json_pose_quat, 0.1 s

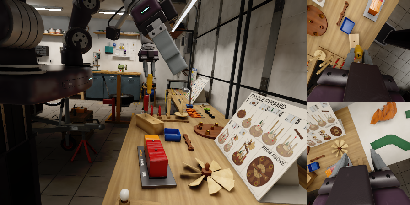R 438 -260 380, 56 -10 -82, -18 -98 0, 70. L 373 329 317, 11 -23 -97, -94 -35 -3, 27. Base. Camera 388 -634 386, 1 98 -22, 100 0 5
{"right": {"position": [0.438, -0.260, 0.380], "rotation": [0.028, 0.951, -0.087, 0.295], "gripper": 0.070}, "left": {"position": [0.373, 0.329, 0.317], "rotation": [0.063, 0.812, -0.568, 0.114], "gripper": 0.027}, "base": [0.000, 0.000, 0.000]}

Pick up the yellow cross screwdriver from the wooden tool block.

{"right": {"position": [0.438, -0.261, 0.380]}, "left": {"position": [0.372, 0.344, 0.306], "rotation": [0.063, 0.834, -0.537, 0.113], "gripper": 0.000}}
